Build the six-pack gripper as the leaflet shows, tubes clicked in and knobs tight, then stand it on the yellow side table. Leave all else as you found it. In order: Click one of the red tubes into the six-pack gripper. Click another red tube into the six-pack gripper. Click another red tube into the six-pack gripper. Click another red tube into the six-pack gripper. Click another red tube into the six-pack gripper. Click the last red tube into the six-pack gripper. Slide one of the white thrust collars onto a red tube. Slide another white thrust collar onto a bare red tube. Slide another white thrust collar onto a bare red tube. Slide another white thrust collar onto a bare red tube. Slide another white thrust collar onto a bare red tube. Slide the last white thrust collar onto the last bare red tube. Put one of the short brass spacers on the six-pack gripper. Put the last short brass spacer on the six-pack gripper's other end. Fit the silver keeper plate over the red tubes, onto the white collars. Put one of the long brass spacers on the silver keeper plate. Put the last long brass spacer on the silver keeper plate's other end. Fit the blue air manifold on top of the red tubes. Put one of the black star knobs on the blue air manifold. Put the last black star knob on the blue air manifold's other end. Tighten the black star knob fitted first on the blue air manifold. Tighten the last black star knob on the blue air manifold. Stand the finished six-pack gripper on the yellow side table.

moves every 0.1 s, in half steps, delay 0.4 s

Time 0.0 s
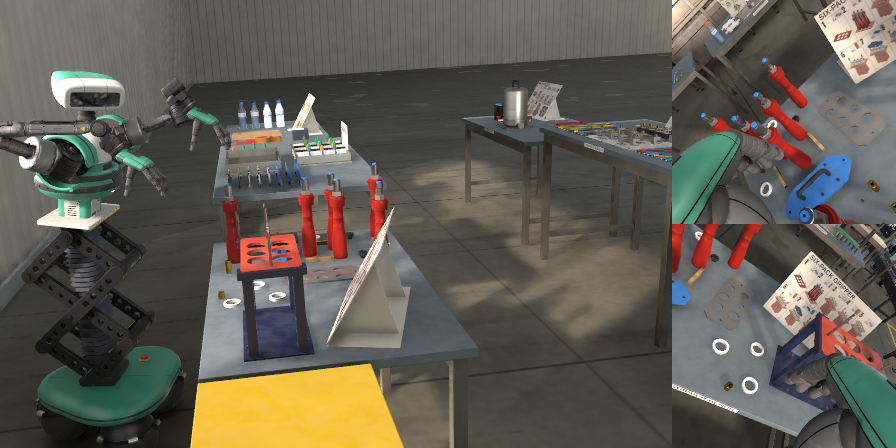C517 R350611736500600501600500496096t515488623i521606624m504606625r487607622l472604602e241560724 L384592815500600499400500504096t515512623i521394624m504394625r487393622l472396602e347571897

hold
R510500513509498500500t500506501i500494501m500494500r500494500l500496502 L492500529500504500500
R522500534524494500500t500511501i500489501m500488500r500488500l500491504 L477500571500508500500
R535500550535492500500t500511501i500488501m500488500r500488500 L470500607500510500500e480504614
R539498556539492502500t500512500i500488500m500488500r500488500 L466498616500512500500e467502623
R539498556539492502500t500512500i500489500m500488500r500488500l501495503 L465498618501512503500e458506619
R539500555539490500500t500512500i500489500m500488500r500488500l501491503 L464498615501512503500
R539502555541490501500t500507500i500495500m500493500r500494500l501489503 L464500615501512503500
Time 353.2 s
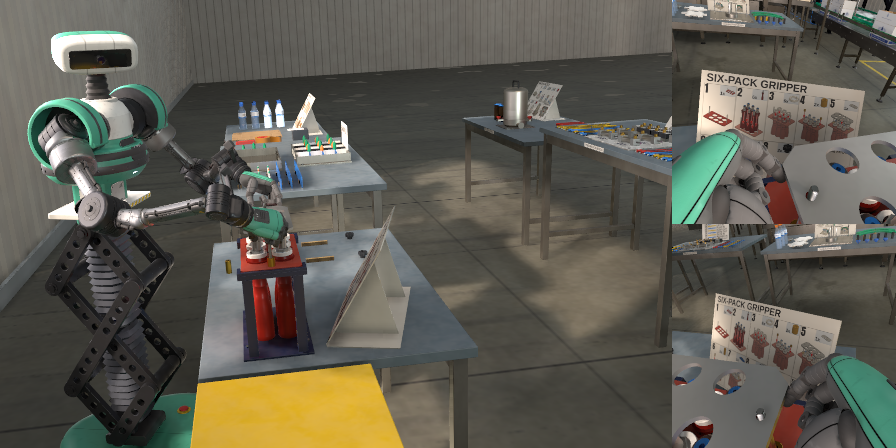C517 R449621642490572569599500515032t515515624i515580625m507543574r490540567l479539560e354600635 L441621710511572431401500485032t515486624i515420625m506457574r490460566l479461560e376617812

R496498498i501500500
R494498499
R496500500
R499502502 L499500502t501500500
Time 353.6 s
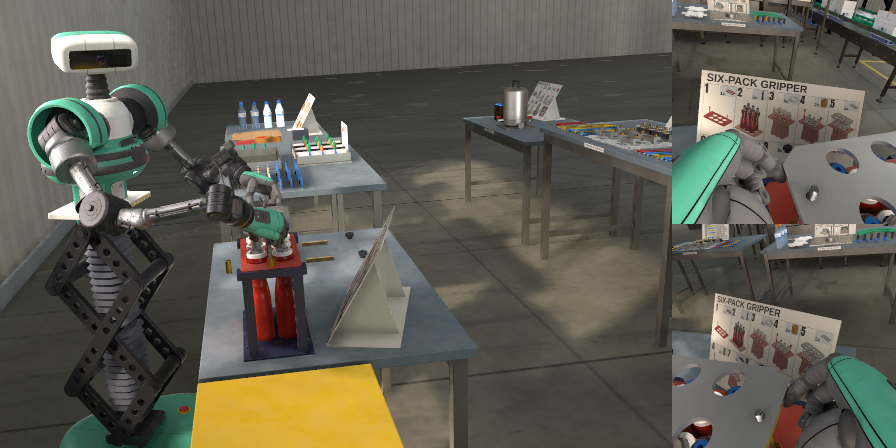C517 R450622642490572569599501515032t515514624i515579625m507543574r490540567l479539560e355599635 L441621710511572432401500485032t515486624i515420626m506457574r490460566l479461560e376617812

R501504503t501500500
L499502502
R499502502 Li501500499
hold
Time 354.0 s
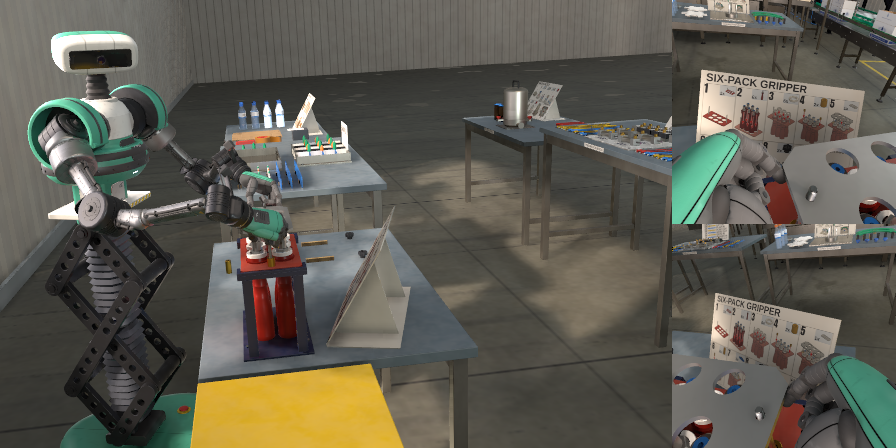C517 R449622641490572569599500514032t516514624i515580625m507543574r490540567l479539560e355600635 L441621710511572431401500485032t515486624i515421626m506457574r490460566l479461560e376617811

hold
Rt500499500
Ri500499500
hold
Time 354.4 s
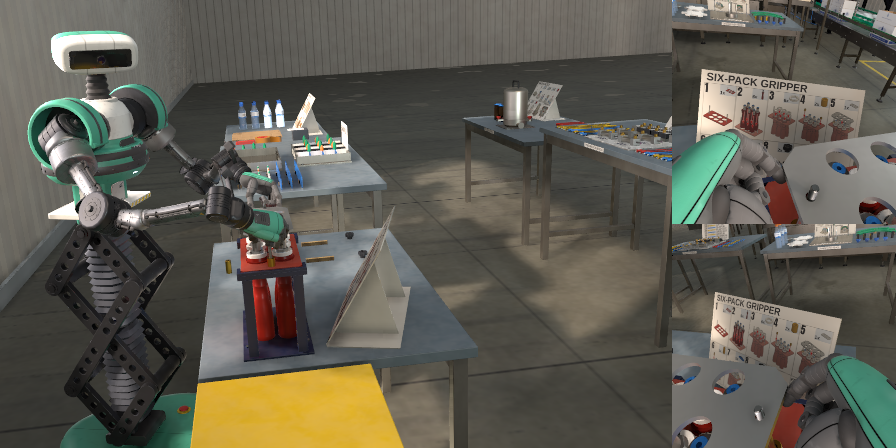C517 R450623642490572569599501515032t515514624i515580625m507543574r490540567l479539560e355600635 L441622710511572431401500485032t515486624i515421625m506457574r490460566l479461560e376617812

R500502500t501500500 L500502500t502499500
R500508500 L499508502
R499516502 L497518501i500500501
R499524502 L497524501
R500532500 L499532502
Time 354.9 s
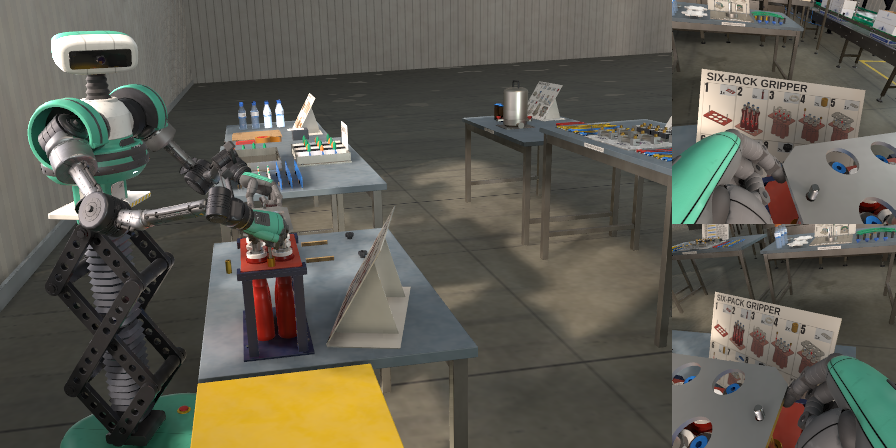C517 R450623642490572569599500514033t515514624i515579625m507543574r490540567l479539560e355600635 L441622710511572431401500485032t515486624i515421625m506457574r490460566l479461560e376617812

R500540500t501501500 L499538502
R497540501 L500542500
R497538501 L498536499
R500530500 L498530499
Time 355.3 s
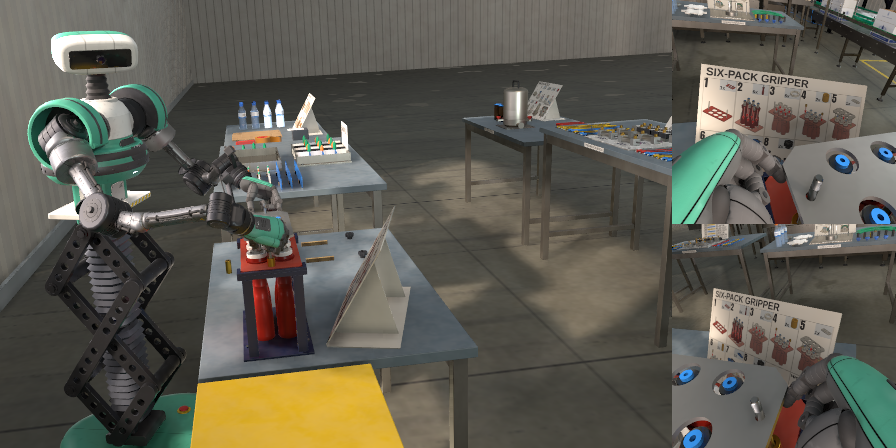C517 R450628642490572569599500515033t515514624i515579625m507543574r490540567l479539560e355601636 L441627710511572431401500485032t515485624i515421626m506457574r490460566l479461560e374618812

R499522502i501500500 L498522499
R499512502 L500514500
R498508499 L499508502t501500501
R501500494 L499500508
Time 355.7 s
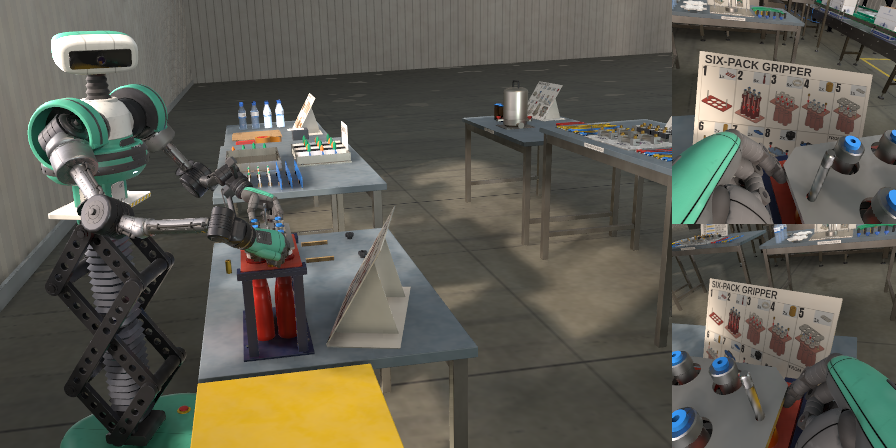C517 R450636642489572569599501515032t515514624i515579625m507543574r490540567l479539560e355602637 L441635710511572432401500485032t515485624i515421626m506457574r490460566l479461560e371620813

R502492486 L497492516i500500499
R502476475 L495478526e503488528
R503460469i499500500 L494462533t500500499
R504438462 L494438539t499500499
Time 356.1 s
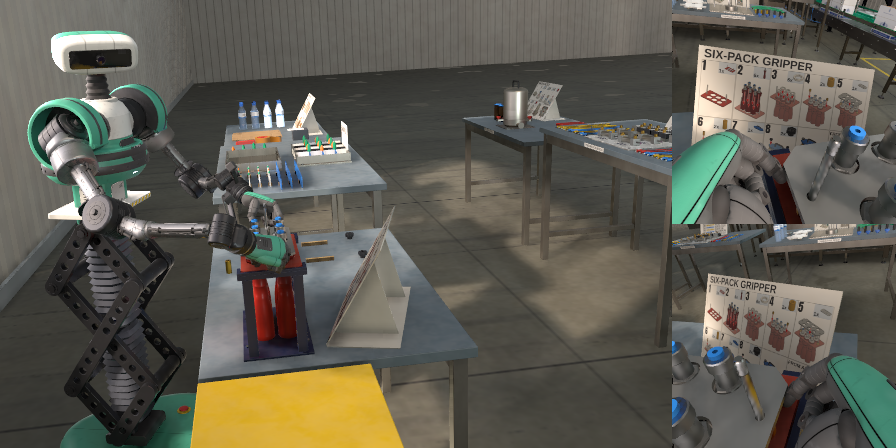C517 R450638641490572569599500515032t515514624i515579625m507543574r490540567l479539560e356602638 L441637711511572431401500485032t516486625i515421626m506457574r490460566l479461560e370620813

R504424460t499500500 L494424539
R504440471 L495442526i500500501
R501472487 L497472512
L499496502
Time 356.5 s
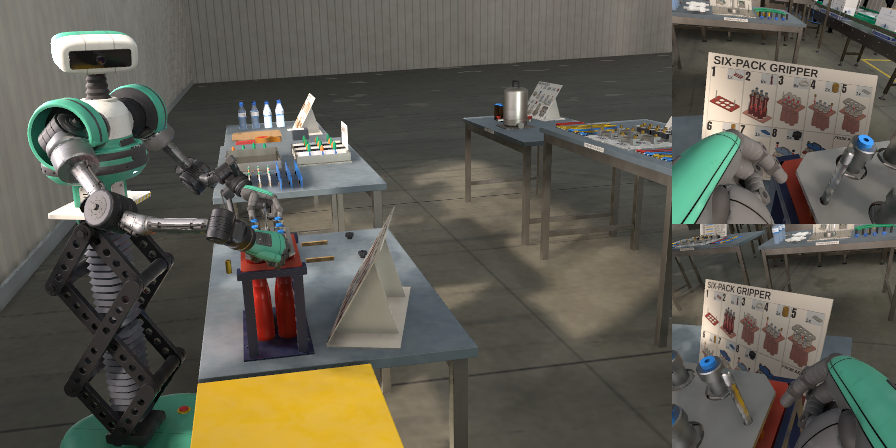C517 R450631635490572569599501515032t516514624i515579625m507543574r490540567l479539560e358597636 L440629717511572431401500484032t516485625i515421625m506457574r490460566l479461560e371617819

hold
hold
hold
hold
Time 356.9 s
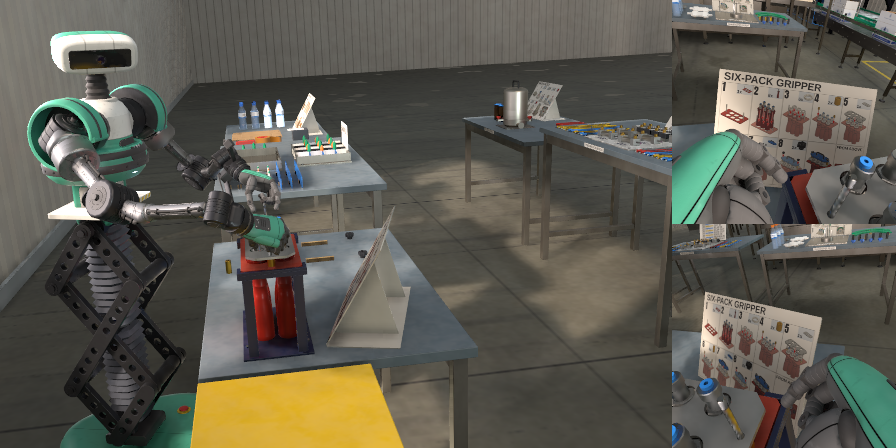C517 R451623632490572569599500515032t515514624i515579625m507543574r490540567l479539560e360593634 L439622720511572432401500485032t515486624i515421626m506457574r490460566l479461560e372615821

L501500498
L502500496
hold
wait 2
R500460500
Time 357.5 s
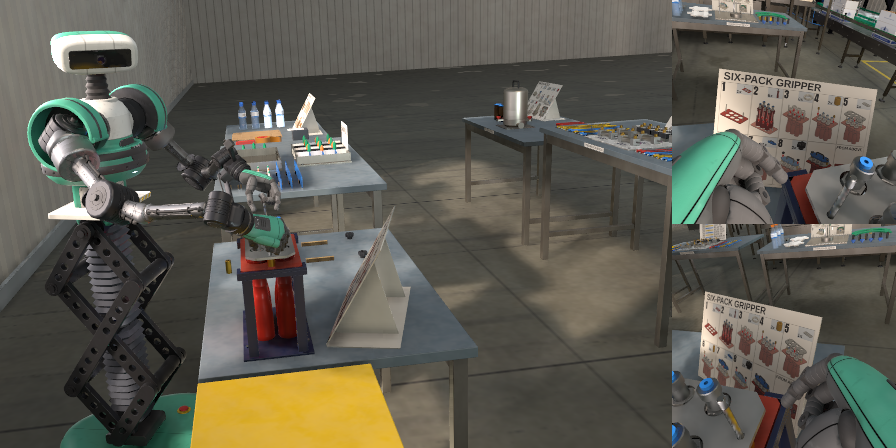C517 R451623632490572569599500515032t515514624i515579625m507543574r490540567l479539560e360593634 L440622720511572431401500485032t515486624i515421626m506457574r490460566l479461560e372616821

R500422500
R500396500e499472482
R497406501
R497438501
